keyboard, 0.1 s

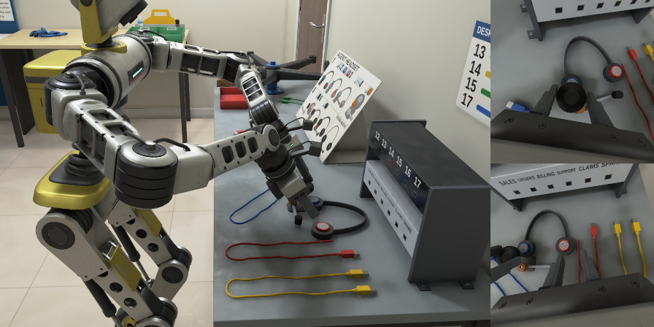R 151 522 805, 56 82 11, 20 0 -98, 30. L 160 555 971, 51 82 -25, -43 -1 -90, 55. Base. Camera 616, 1 46 89, 100 -1 0

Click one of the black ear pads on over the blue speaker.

L> d7 f3 s3 x10
